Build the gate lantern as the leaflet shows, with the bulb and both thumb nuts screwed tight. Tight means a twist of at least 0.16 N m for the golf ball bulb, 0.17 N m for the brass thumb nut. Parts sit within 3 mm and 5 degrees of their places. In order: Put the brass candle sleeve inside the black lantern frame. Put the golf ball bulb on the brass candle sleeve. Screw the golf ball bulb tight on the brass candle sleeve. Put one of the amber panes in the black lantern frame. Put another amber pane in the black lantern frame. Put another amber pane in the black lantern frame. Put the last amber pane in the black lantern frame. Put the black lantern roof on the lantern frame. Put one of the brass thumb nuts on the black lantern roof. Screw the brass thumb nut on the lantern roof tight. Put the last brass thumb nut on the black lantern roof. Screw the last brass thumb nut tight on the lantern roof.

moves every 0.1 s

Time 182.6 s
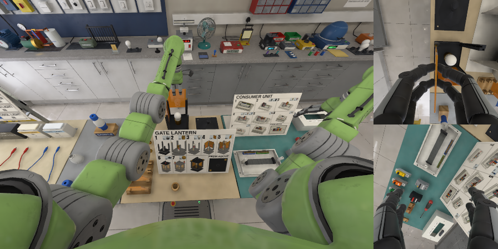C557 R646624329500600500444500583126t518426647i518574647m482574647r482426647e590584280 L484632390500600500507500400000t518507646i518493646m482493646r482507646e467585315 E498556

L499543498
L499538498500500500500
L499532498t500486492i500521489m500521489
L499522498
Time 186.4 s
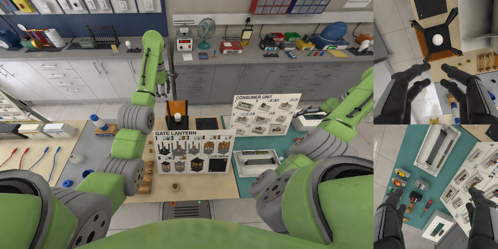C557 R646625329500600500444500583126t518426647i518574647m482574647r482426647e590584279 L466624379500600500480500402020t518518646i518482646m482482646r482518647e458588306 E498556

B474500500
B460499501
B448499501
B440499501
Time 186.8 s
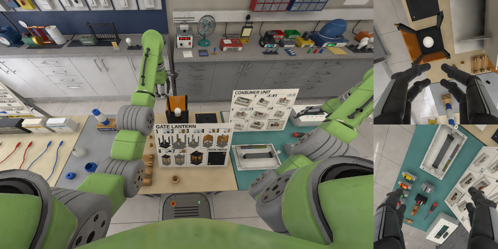C557 R646625327500600499444500583126t518426647i518574647m482574647r482426647e591584272 L466625377500600500480500402020t518518646i518482646m482482646r482518647e458587299 E498556

B436499500
B435499500
B437499500
B443499501
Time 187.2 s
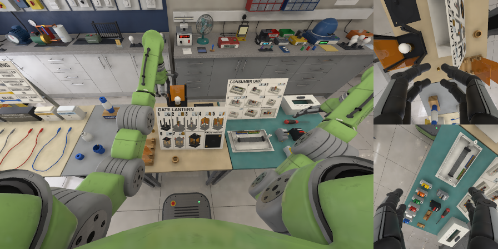C557 R646624330500600500444500583126t518426647i518574647m482574647r482426647e590584282 L466624380500600500480500402020t518518646i518482646m482482646r482518647e457588308 E498556

B453499501
B464499501
B477499500
B490500500
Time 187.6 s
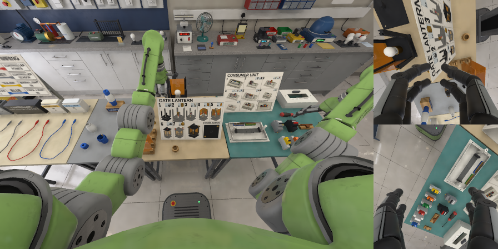C557 R646624330500600501444499583126t518426647i518574647m482574647r482426647e590584283 L466624380500600501480501402020t518518646i518482646m482482646r482518647e457588309 E498556

hold
hold
hold
R499498497
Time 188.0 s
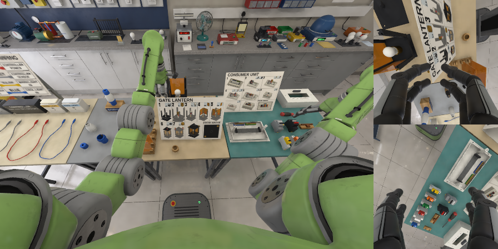C557 R646625329500600500444500583126t518426647i518574647m482574647r482426647e590584279 L466625379500600500480500402020t518518646i518482646m482482646r482518647e458588306 E498556

hold
hold
hold
hold
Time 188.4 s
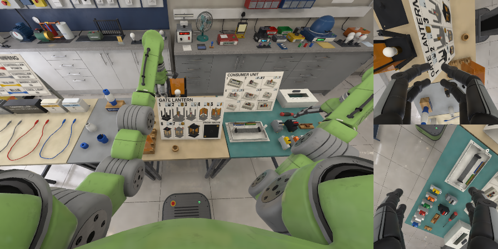C557 R646624329500600500444500583126t518426647i518574647m482574647r482426647e590584280 L466624379500600500480500402020t518518646i518482646m482482646r482518647e457588307 E498556

hold
L497502499
L489507487500499500500
L479514474500497500500e490513476
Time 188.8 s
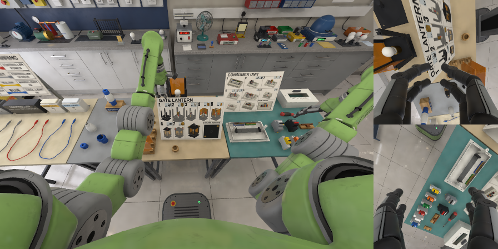C557 R646625329500600500444500583126t518426647i518574647m482574647r482426647e590584279 L465625377500600500481500402020t518518646i518482646m482482646r482518647e457589304 E498556

L471521463501495500500e485516465
L466525458501494500500e484518459
L464529457500493500500
L464530459499492500500
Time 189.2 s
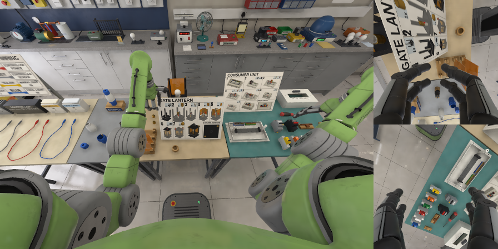C557 R646625329500600500444500583126t518426647i518574647m482574647r482426647e590584280 L454634365500600502487502401020t518518646i518482646m482482646r482518647e451598288 E498556

L465531461499492500500
L465530460500492500500
L465529459500492500500
L466528459499493500500
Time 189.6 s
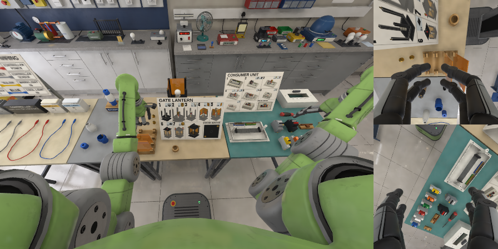C557 R646625329500600500444500583126t518426647i518574647m482574647r482426647e591584280 L439648346500600503500503400020t518518646i518482646m482482646r482518647e446609271 E498556

L472527467499495500500
L481523477500497500500
R499499499 L490515488
L496506496499499500500
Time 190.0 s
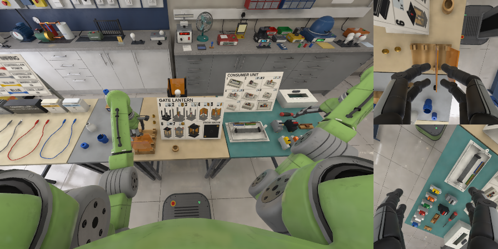C557 R646625330500600500444500583126t518426647i518574647m482574647r482426647e591585281 L431657337500600503505503400020t518518646i518482646m482482646r482518647e445616262 E498556

hold
hold
L499500498
Le500503500
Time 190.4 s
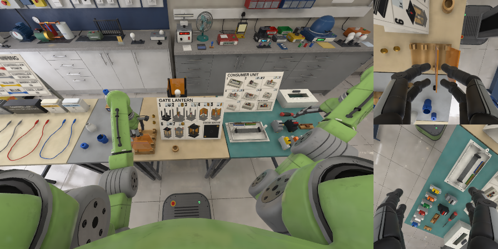C557 R646625329500600500444500583126t518426647i518574647m482574647r482426647e590584280 L430657336500600502505502400020t518518646i518482646m482482646r482518647e445615262 E498556

hold
hold
L499508498
L499518497500500501500
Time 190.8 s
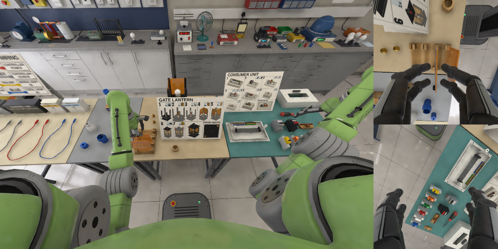C557 R646624329500600500444500583126t518426647i518574647m482574647r482426647e591584280 L430658336500600502505502400020t518518646i518482646m482482646r482518647e445616262 E498556

L498522497
L499520498
L499519498
L499517499
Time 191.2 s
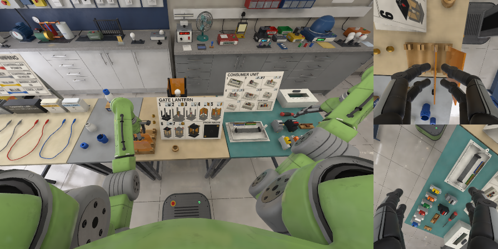C557 R646624329500600500444500583126t518426647i518574647m482574647r482426647e591584280 L430666336499600502505502400020t518518646i518482646m482482646r482518647e445621260 E498556

L499510499
L499503499
hold
Lr500501500
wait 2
L499501499
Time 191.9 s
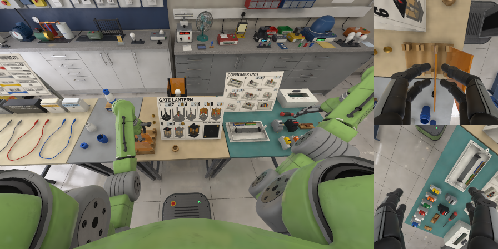C557 R646624329500600500444500583126t518426647i518574647m482574647r482426647e591584280 L430669336499600502505502400020t518518646i518482646m482482646r482517646e445622260 E498556

hold
Lr500502500
hold
Lr500502501
Lr500503501
Lt500496500i500505500m500505500r500497500
L500500499r500495500
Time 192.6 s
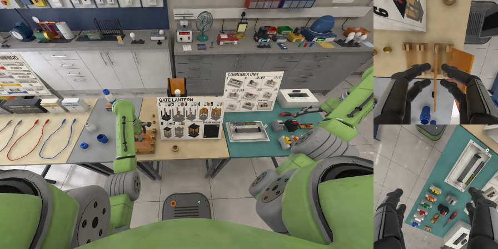C557 R646624329500600500444500583126t518426647i518574647m482574647r482426647e591584280 L430669336499600502505502400019t518517646i518483646m482482647r482518647e445622260 E498556

hold
Lt500496500i500505500m500505500r500495500
Li500505500m500505500r500495500
Lt500496500i500505500m500505500r500495500
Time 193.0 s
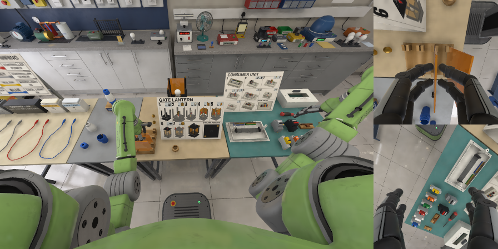C557 R646624329500600500444500583126t518426647i518574647m482574647r482426647e591584280 L430669336499600502505502400007t518512646i518489647m482488647r482512647e446622260 E498556

Lt500496501i500505500m500505500r500495500
Lt500496501i500505500m500505500r500495500
Lt500496500i500501500m500501500r500495500
L499500498t500497499i500505498m500505498r500496498
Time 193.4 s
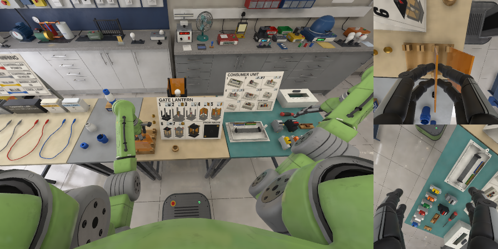C557 R646624329500600500444500583126t518426647i518574647m482574647r482426647e591584280 L430669336499600502505503400001t518508647i518492647m482491647r482508647e445622260 E498556

Lt500492495i500513493m500513493r500487493
Lt500487493i500522488m500522488r500480489
Lt500486492i500524487m500524487r500478488
hold
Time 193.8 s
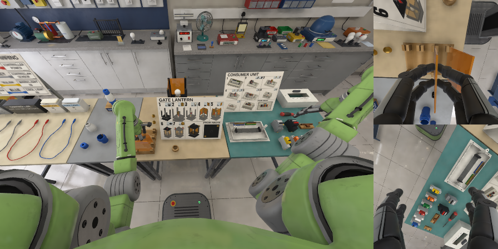C557 R646624329500600500444500583126t518426647i518574647m482574647r482426647e591584280 L430670336499600502505502400000t518506646i518493646m482493646r482506646e446623260 E498556

hold
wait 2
L499489498
L499479498
L499469499501501500500
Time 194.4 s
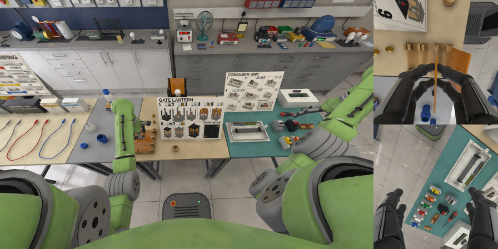C557 R646624329500600500444500583126t518426647i518574647m482574647r482426647e591584279 L431665335499600503505503400000t518506646i518493647m482492647r482506646e446621259 E498556

L500468498e498486507
L500473499499503499500e498487510
L499477501497505499500
L498487502
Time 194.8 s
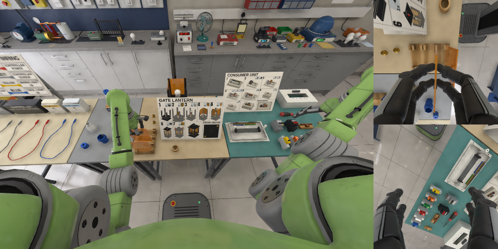C557 R646625330500600500444500583126t518426647i518574647m482574647r482426647e590585281 L430655337500600501500501400000t518506646i518493647m482492647r482506646e445616263 E498556

L498496501
hold
hold
hold
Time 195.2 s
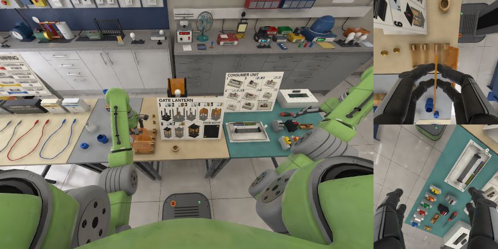C557 R646625329500600500444500583126t518426647i518574647m482574647r482426647e591584280 L430655336500600500500500400000t518506646i518493647m482492647r482506646e445614263 E498556

hold
B503500500
B512500500
B524501500
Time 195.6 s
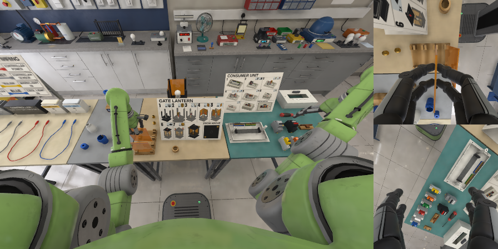C556 R646625330500600501444499583126t518426647i518574647m482574647r482426647e591585282 L430654338500600501500501400000t518506646i518493647m482492647r482506646e445615265 E498556

B535501499
B543502499
B547502500
B546502500
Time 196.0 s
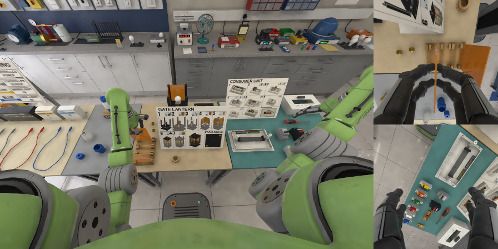C557 R646625330500600500444500583126t518426647i518574647m482574647r482426647e591584277 L430655336500600500500500400000t518506646i518493647m482492647r482506646e445614261 E498556

B540501499
B530501499
L500496492501501500500 B517500500
hold
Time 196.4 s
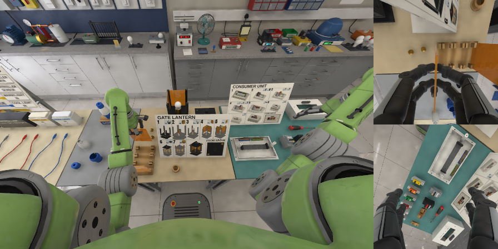C557 R646625327500600499444500583126t518426647i518574647m482574647r482426647e591584276 L431655334500600500500500400000t518506646i518493647m482492647r482506646e445614260 E498556

L499497493
hold
hold
hold
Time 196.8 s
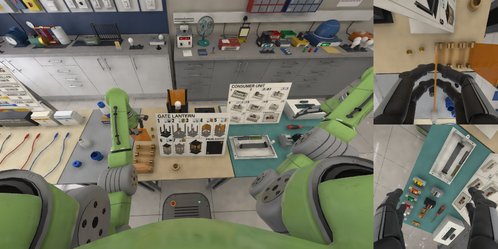C557 R646625330500600500444499583126t518426647i518574647m482574647r482426647e590585282 L430654337500600501499501400000t518506646i518493647m482492647r482506646e445615265 E498556

hold
hold
hold
hold
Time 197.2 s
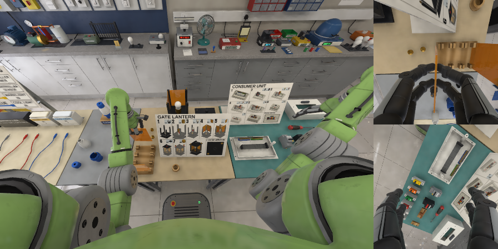C557 R646625329500600500444500583126t518426647i518574647m482574647r482426647e591584279 L430655336500600500499500400000t518506646i518493647m482492647r482506646e445614263 E498556

hold
L501487510
L503478526
L506471538500499500500
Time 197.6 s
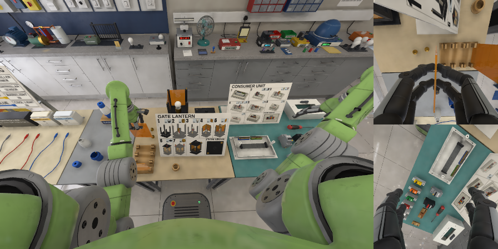C557 R646625330500600500444500583126t518426647i518574647m482574647r482426647e591585281 L431649344500600500500500400000t518506646i518493647m482492647r482506646e444611269 E498556

L509470542
L513466541
L518463537501499500500
L525462531501498500500
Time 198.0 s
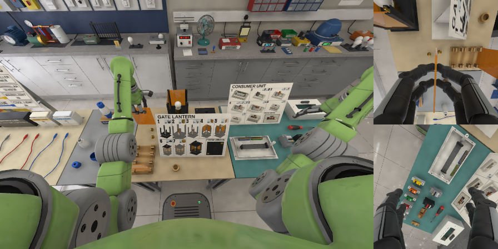C557 R646625329500600500444500583126t518426647i518574647m482574647r482426647e591584279 L438635359500600499501499400000t518506646i518493647m482492647r482506646e445597284 E498556

L531462525
L537465520501499500500
L542468516501498500500
L545470515e521477519
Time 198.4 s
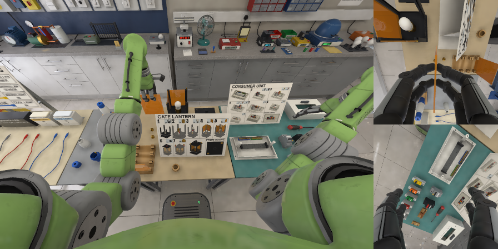C557 R646625329500600500444500583126t518426647i518574647m482574647r482426647e591585280 L454622369500600499504499400000t518506646i518493647m482492647r482506646e450583294 E498556

L546472514501499500500e522481520
L546475515501499500500e523481521
L547477516501498500500e524479522
L546480518e525478524
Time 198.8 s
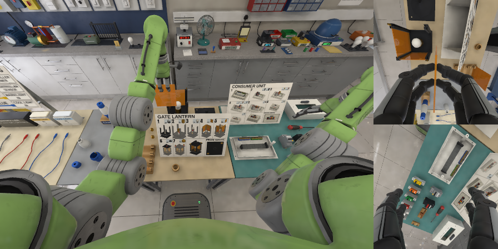C557 R646625329500600500444500583126t518426647i518574647m482574647r482426647e590584280 L471613375499600499506499400000t518506646i518493647m482492647r482506646e460575303 E498556

L543483520e524479525
L534491519
L523498514501499499500
L511501507
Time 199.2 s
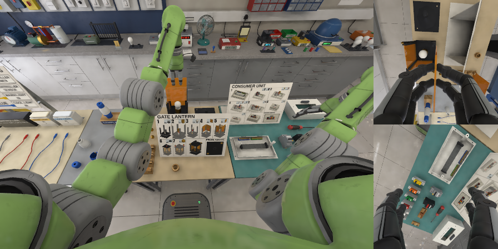C557 R646625329500600500444500583126t518426647i518574647m482574647r482426647e590584279 L485609383499600499507499400000t518506646i518493647m482492647r482506646e468567311 E498556

hold
hold
hold
hold
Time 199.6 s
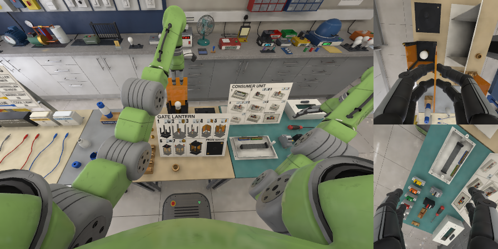C557 R646625329500600500444500583126t518426647i518574647m482574647r482426647e590584280 L487609384500600500507500400000t518506646i518493647m482492647r482506646e469567312 E498556

hold
hold
hold
L498499498
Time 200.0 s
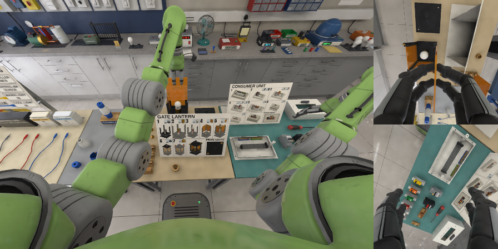C557 R646625329500600500444500583126t518426647i518574647m482574647r482426647e590584279 L487609384500600500507500400000t518506646i518493647m482492647r482506646e468567312 E498556

L497500498
hold
Lt500486493i500522488m500522488r500478487
hold
hold
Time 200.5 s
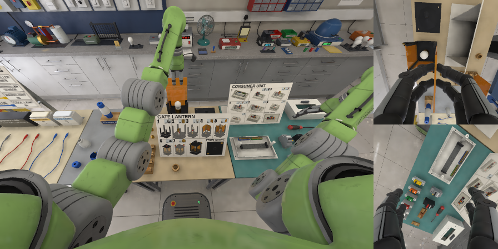C557 R646625329500600500444500583126t518426647i518574647m482574647r482426647e590584280 L486609384500600500507500400000t518506646i518493647m482492647r482505646e468568312 E498556

L496505498501500501500
L494512498
L495515498
L497512498
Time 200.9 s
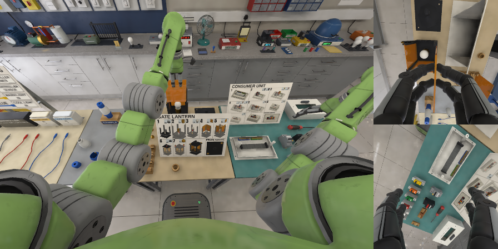C557 R646625329500600500444500583126t518426647i518574647m482574647r482426647e590584280 L485614385499600501507501400000t518506646i518493647m482492647r482505646e468572311 E498556

L498509498501500500500
L499504498
L499503497
L499504497
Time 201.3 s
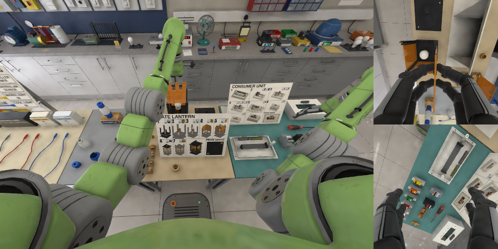C557 R646625329500600500444500583126t518426647i518574647m482574647r482426647e590584279 L485616385499600501507501400000t518506646i518493647m482492647r482505646e468575311 E498556

L499508498
L499510498
L498507498
hold
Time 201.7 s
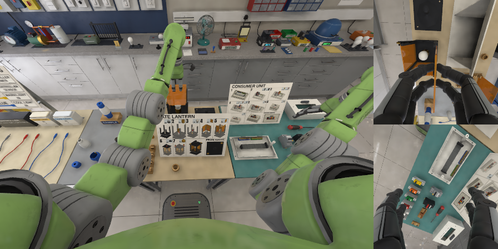C557 R646625329500600500444500583126t518426647i518574647m482574647r482426647e590584280 L485620384499600501507501400000t518506646i518493647m482492647r482505646e468577311 E498556

hold
hold
hold
L499515498
L499532498
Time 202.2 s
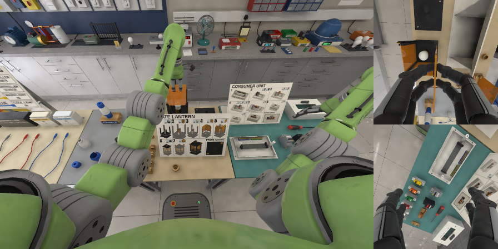C557 R646625329500600500444500583126t518426647i518574647m482574647r482426647e590584280 L485622385499600502507502400000t518506646i518493647m482492647r482505646e468579311 E498556

L499543498
L498543499
L498545498
L498545498
